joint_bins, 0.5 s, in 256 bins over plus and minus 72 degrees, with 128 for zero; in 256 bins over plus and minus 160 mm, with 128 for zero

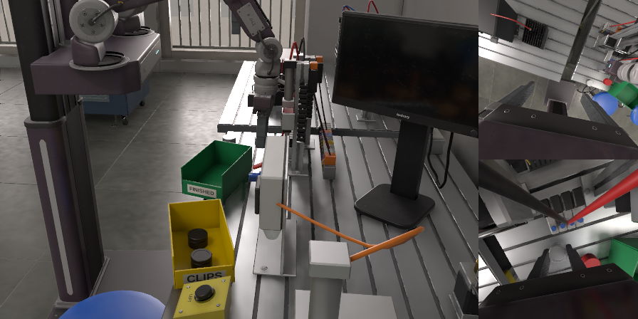R joints -8 61 86 1 36 17, 475 -123 31, -5 1 -100, -17 -99 0, 39. L joints -13 15 101 0 65 13, 400 111 306, 0 0 -100, 0 -100 0, 110. Torso joints 730. Camera 426 -1397 569, -1 91 -43, 100 1 0

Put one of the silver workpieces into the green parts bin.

134 108 141 127 135 123 1 128 128 128 128 128 128 255 128
